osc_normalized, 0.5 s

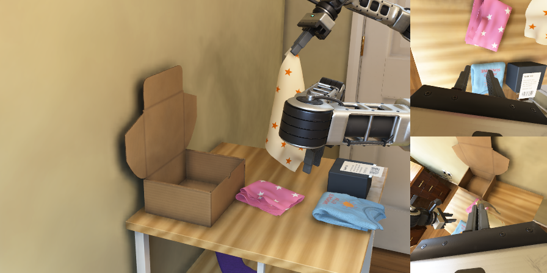R 509 30 406, 29 62 -72, 85 -51 -10, 2. L 333 194 154, 20 -9 -97, 5 -99 11, 37. Base. Camera -257 1237 652, 64 -69 -34, -74 -68 0

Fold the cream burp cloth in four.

[-0.053, 0.024, -0.023, -0.023, 0.005, 0.505, 1.00, 0.000, 0.000, 0.000, 0.000, 0.000, 0.000, 0.33, 0.000, 0.000, 0.000]
